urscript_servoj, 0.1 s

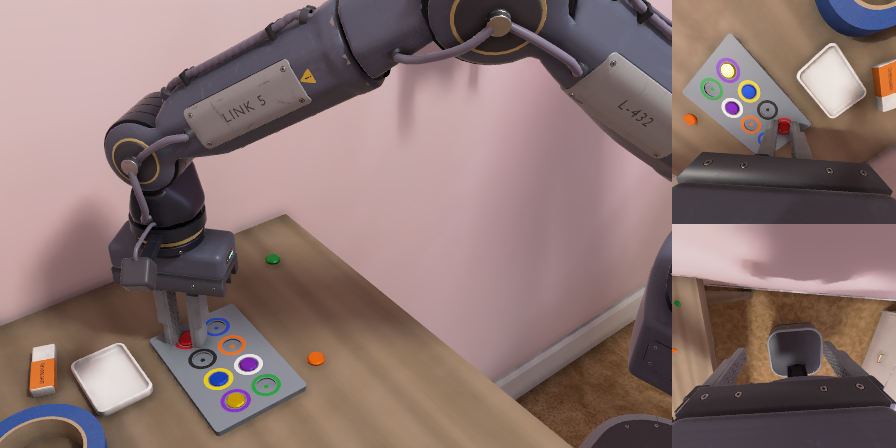R joints -45 40 -7 74 -11 79 43, 442 64 989, 0 0 -100, 0 -100 0, 110. L joints 38 42 1 68 -19 59 -86, 475 547 778, 0 0 -100, 84 55 0, 17. Torso joints 424. Camera -20 843 1299, 57 -60 -57, -72 -69 1
servoj([-0.7855, 0.7003, -0.1194, 1.2882, -0.1949, 1.3861, 0.7443]) # right
rq_move(0) # right
servoj([0.6562, 0.7317, 0.0100, 1.1887, -0.3316, 1.0291, -1.4957]) # left
rq_move(215) # left
set_torso([0.424])

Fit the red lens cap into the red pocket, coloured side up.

rq_move(181) # left
